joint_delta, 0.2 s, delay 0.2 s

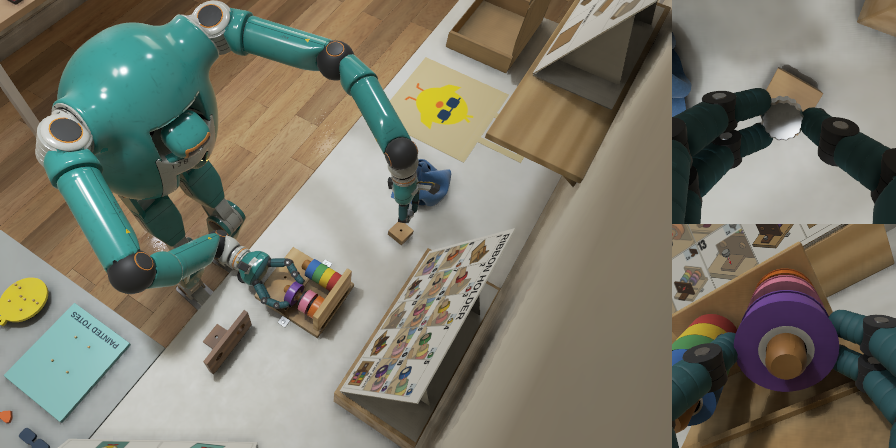R joints 84 39 -115 105 -28 -94 -114, 567 -109 67, 100 7 -1, 6 -90 -43, 49, tips 0 -33 145, 12 33 146, -12 33 146. L joints 98 43 -82 51 -92 76 -40, 679 233 111, 19 8 -98, 33 -94 -1, 15, tips 0 18 145, 12 -15 145, -12 -14 145. Torso joints 458. Base. Camera 959 -486 1298, -30 42 -86, 80 61 2

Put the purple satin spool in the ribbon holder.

R504498505480506521505501t500498500i500501500m500501500 L501500500500500500500485t500487494i500512495m500509497 B500500500
